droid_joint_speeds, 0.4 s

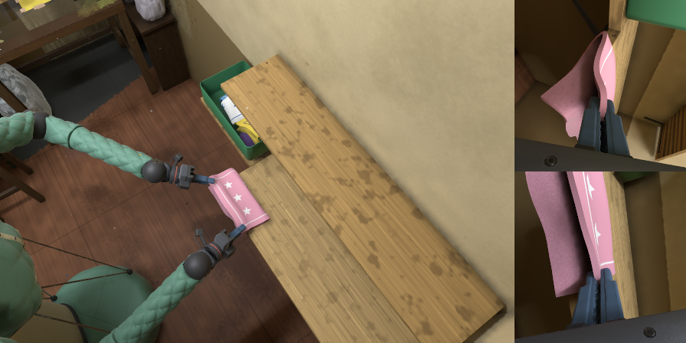R joints -4 6 -6 114 14 -38 -98, 744 -188 810, 92 22 -33, 32 8 95, 3. L joints 29 39 -61 109 -4 -27 -39, 746 32 809, 75 -57 -33, 26 -20 95, 3. Torso joints 743. Base. Camera 595 -554 2079, 23 37 -90, 84 -55 -2

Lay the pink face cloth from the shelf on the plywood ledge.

[-0.06, 0.01, -0.01, 0.03, 0.00, 0.05, 0.00, 0.95, -0.11, -0.01, 0.07, 0.04, -0.11, 0.01, 0.03, 0.97, 0.000, 0.000, 0.000, 0.000]
